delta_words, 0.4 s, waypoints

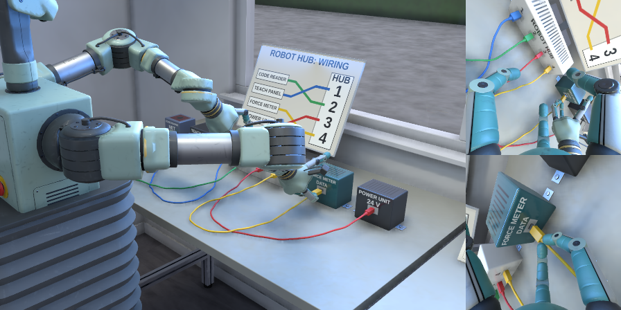R 224 642 1323, 52 69 50, -49 73 -48, 74, tips 0 -117 122, 9 2 143, -8 2 143. L 21 513 1414, 48 74 48, 53 -68 51, 84, tips 0 50 147, 43 -25 146, -43 -25 146. Base. Camera 692, 0 37 93, 100 0 0

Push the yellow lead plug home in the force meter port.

R right 5 away 6 close 14t500501500i487499493m512499494 L right 0 tipaway 0t500499500i500500500m500500500 B500500500
